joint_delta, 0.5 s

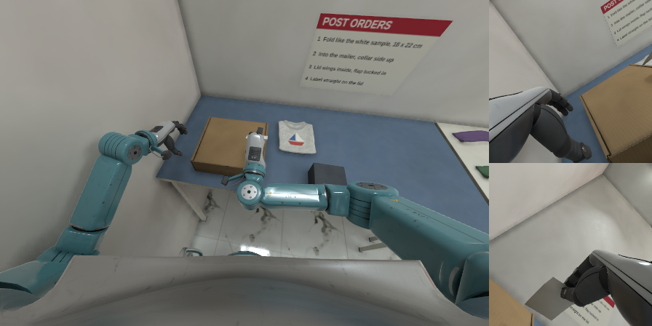R joints 47 14 -91 97 -54 -97 95, 510 -35 199, 85 -15 -50, 49 -8 87, 0, tips 14 38 124, 19 48 125, 4 50 125. L joints 12 27 -8 116 25 -62 20, 514 239 163, 27 -21 -94, -96 4 -29, 71, tips 15 -4 125, 21 -89 125, 5 -90 126. Torso joints 376. Base. Camera 117 1 620, 56 1 -83, 1 -100 0

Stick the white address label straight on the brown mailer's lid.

R517365512313521548534500t503515495i500491496m500495498 L500500500500501500500501t500501500i500500500m500500500 B500500500
